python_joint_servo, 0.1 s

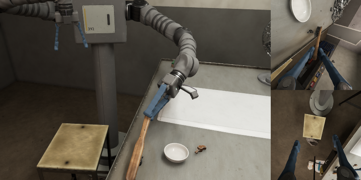R joints 107 37 -85 119 -110 119 -148, 400 -115 1111, 0 0 -100, -20 98 0, 124. L joints 71 38 -71 57 -76 47 36, 804 217 979, 58 -64 -51, 46 -25 85, 12. Camera 1461 125 1442, -88 6 -48, 7 100 0
right.servo_j([1.876, 0.654, -1.482, 2.084, -1.927, 2.079, -2.584])
right.gripper.move(0.124)
left.servo_j([1.239, 0.665, -1.234, 1.001, -1.330, 0.827, 0.626])
left.gripper.move(0.012)

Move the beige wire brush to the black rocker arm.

left.servo_j([1.227, 0.746, -1.254, 1.128, -1.354, 0.801, 0.708])
left.gripper.move(0.000)
